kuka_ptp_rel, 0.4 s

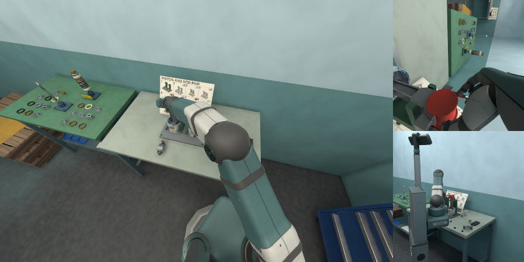R joints -71 48 73 2 -66, 341 732 284, 70 33 -63, -47 88 -6, 38, tips 15 11 124, 15 83 126, 6 43 73. Torso joints 701. Base. Head 40 55. Camera -4 220 841, 44 37 -82, 64 -77 0

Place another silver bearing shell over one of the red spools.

PTP_REL {A1 -0.28, A2 -7.88, A3 14.57, A4 -5.61, A5 2.97}
GRIP(47.8)
SET_thumb({thumb_x -0.8, thumb_y -3.6, thumb_z 0.1})
SET_index({index_x -0.3, index_y 2.8, index_z 0.1})
SET_middle({middle_x 0.0, middle_y 0.0, middle_z 1.3})
